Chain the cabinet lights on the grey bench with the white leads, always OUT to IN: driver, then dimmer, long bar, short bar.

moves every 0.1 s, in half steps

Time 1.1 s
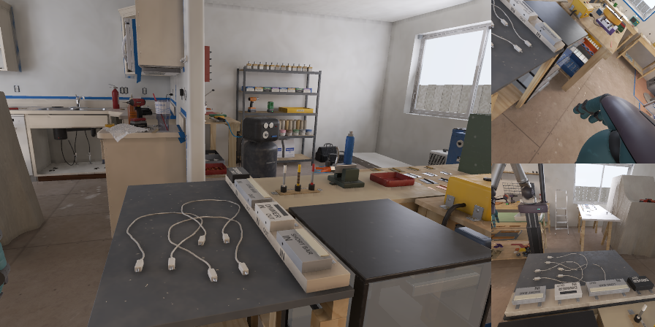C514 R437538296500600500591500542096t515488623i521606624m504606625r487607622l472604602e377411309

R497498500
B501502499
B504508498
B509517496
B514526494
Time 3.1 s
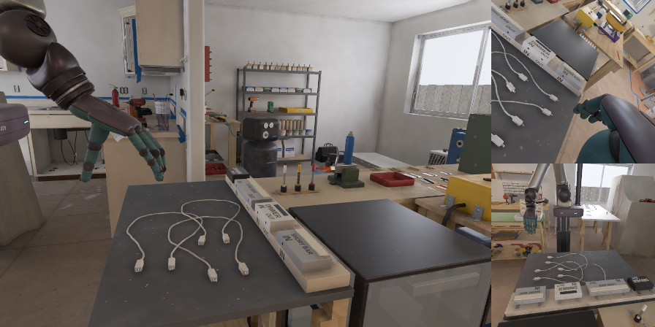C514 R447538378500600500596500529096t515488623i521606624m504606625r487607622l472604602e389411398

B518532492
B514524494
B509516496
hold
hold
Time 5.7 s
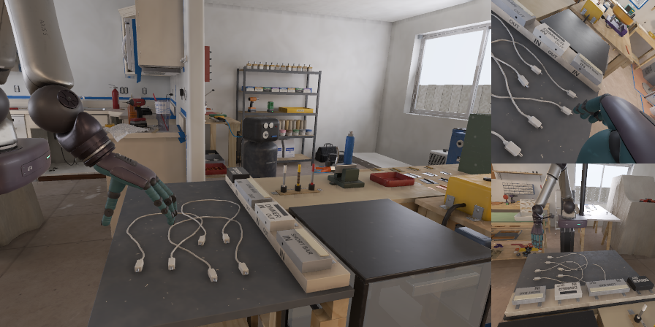C514 R449563386500600500596500527096t515488623i521606624m504606625r487607622l472604602e392436409

hold
hold
hold
Ri499500500m500491500r500498500
Ri497500500m500470494r500475500l501490505
Ri495500500m501448474r501445484l504460505
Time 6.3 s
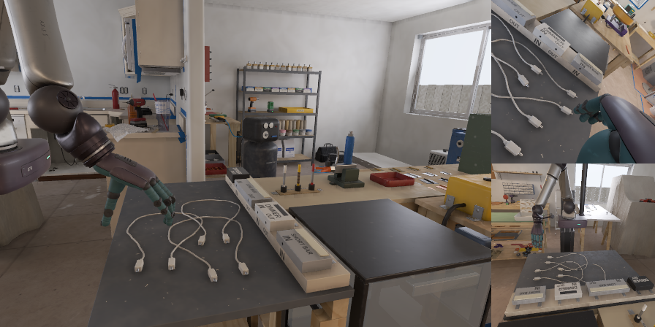C514 R449563386500600500596500527096t515488623i520606624m504593624r487598622l472602604e392436409

Ri495500500m502451454r502442458l507438483
Rm502472458r502464448l506450456
Rr501489468l503478457
Rl500499478
Rr501500498l500501494
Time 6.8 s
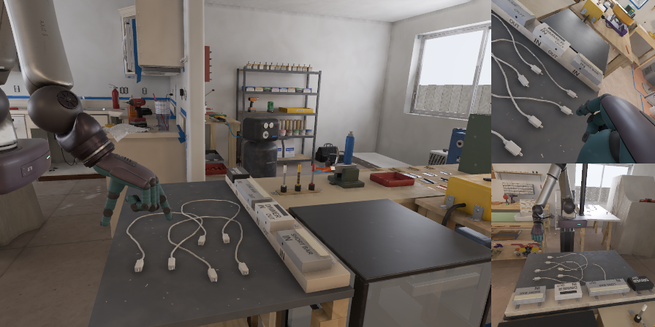C514 R449563386500600500596500527072t515488623i515605624m506543575r490540571l479538564e392436409

Rr501500498l501500498
Rr500500498l501500498
Rr500500498l500500498
Rr500500498
Rr500500498l500500499
hold
Rr500501499
Rl500500499
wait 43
R501492501503488500500t500505502i500490502
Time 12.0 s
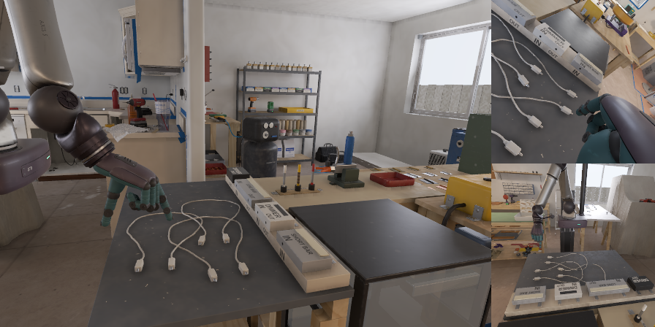C514 R449563386500600500596500527071t515488623i515605624m506543575r490540566l479539559e392436409

R504488504504474502500t500512502i500483502
R511484512507454502500t500512501i500485501
R516486518508440503500t500512500i500489500
R524490527511424506500t500509500i500489500
R529494533511416509500t500511500i500489500
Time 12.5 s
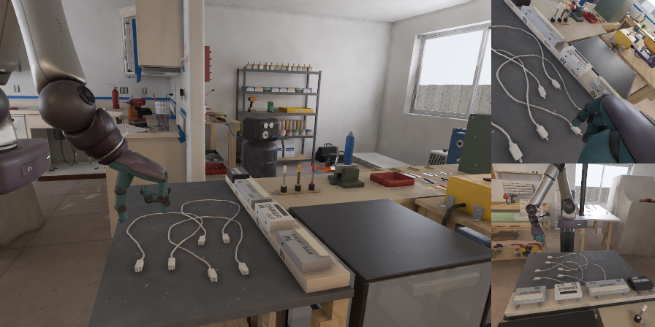C514 R452560390497600505579500561042t515506625i515581626m506543575r490540566l479539559e396439407

R535500539511410512500t500511500i500489500
R536504540509408513500t500509500i500495500
R537506542508406512500t500509500i500496500
R537508545506406513500t500503500i501492499m500500499r500500499
R538510546505408514500t501520496i503476494m500500497r500500497l500501498
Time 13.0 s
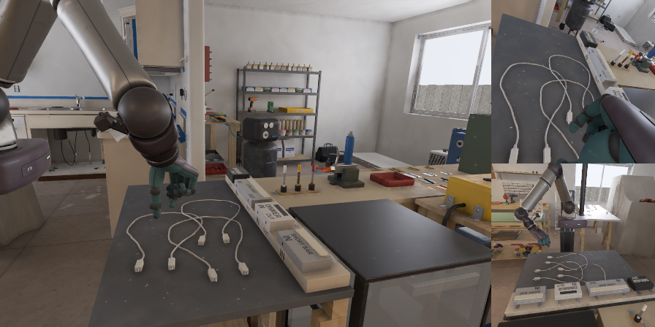C514 R460561398484599504525500597022t515519625i516569625m506543574r490540566l479539559e410450406

R538514549502408514500t500505499i500495499m500501500r499500500l500501500
R541516549499408514500t500499500i499509501m500500501r500500501l500500501e569580527
R541518552498408515500
R542518553496408514500e566590562
R542520556494408514500e561596587
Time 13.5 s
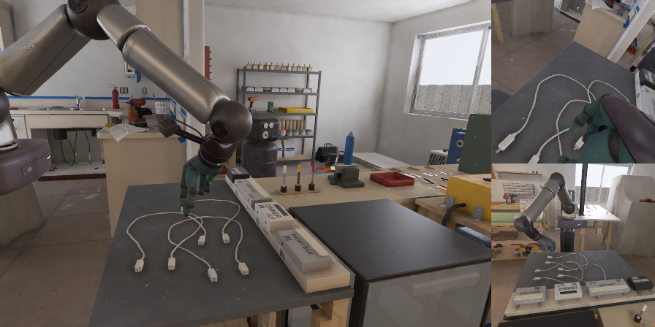C514 R468565408476596489460500592021t515522624i515572625m506543574r490540566l478539560e425467412

R543522558492408512500e554602609
R543526561491408511500e544610622
R545528562490406509500e531614628
R544532565487406509500e517618627
R547536568485406508500e504620619
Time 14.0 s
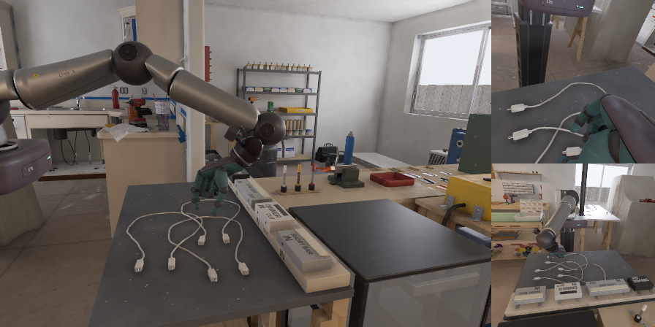C514 R479570420483593468412500547022t515521624i515572625m506543574r490540566l478539560e433488436

R548542569486408505500e495622612
R550550568486410502500e483618601
R547556565487414501500e479610585
R537558553487426501500e475592568
R526556538492442500500e474570552
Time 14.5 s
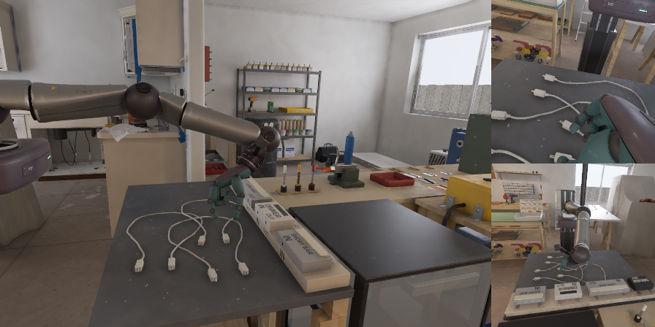C514 R489581432505589455401500488022t515521624i515572625m506543574r490540566l478539560e430511457

R513540521493464498500
hold
R500506500499494499500
hold
hold
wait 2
